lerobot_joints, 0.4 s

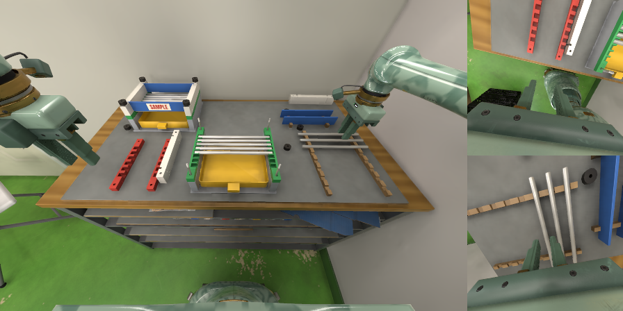R joints 103 52 -91 76 125 -109 -31, 585 -381 96, 0 0 -100, 100 -1 0, 21. L joints 139 71 -105 129 153 -121 100, 374 300 219, 1 0 -100, -1 -100 0, 36. Torso joints 246. Base. Head 0 50. Camera 183 0 456, 64 0 -77, 0 -100 0
{"right_j1.pos": 102.7, "right_j2.pos": 52.0, "right_j3.pos": -91.5, "right_j4.pos": 75.8, "right_j5.pos": 125.4, "right_j6.pos": -108.6, "right_j7.pos": -30.6, "right_grip.pos": 19, "left_j1.pos": 138.9, "left_j2.pos": 71.0, "left_j3.pos": -104.9, "left_j4.pos": 129.4, "left_j5.pos": 153.1, "left_j6.pos": -121.1, "left_j7.pos": 99.5, "left_grip.pos": 33, "t1.pos": 246.4, "forward.pos": 0.0, "left.pos": 0.0, "turn_left.pos": 0.0, "pan.pos": -0.1, "tilt.pos": 50.1}

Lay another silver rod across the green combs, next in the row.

{"right_j1.pos": 98.3, "right_j2.pos": 51.7, "right_j3.pos": -90.9, "right_j4.pos": 75.5, "right_j5.pos": 121.1, "right_j6.pos": -103.7, "right_j7.pos": -32.9, "right_grip.pos": 19, "left_j1.pos": 139.0, "left_j2.pos": 71.0, "left_j3.pos": -104.9, "left_j4.pos": 129.4, "left_j5.pos": 153.1, "left_j6.pos": -121.1, "left_j7.pos": 99.5, "left_grip.pos": 33, "t1.pos": 246.3, "forward.pos": 0.0, "left.pos": 0.1, "turn_left.pos": 0.0, "pan.pos": -0.1, "tilt.pos": 50.1}
